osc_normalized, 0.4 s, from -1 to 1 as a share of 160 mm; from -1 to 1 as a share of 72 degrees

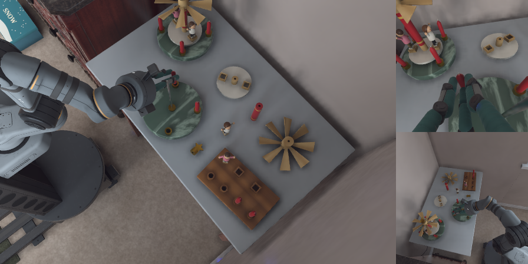R 568 -226 101, 76 12 -63, 45 -80 39, 17. Camera 323 -652 1051, 20 23 -95, 77 -63 0

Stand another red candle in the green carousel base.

[0.003, 0.001, -0.013, 0.005, 0.005, 0.000, 0.83]
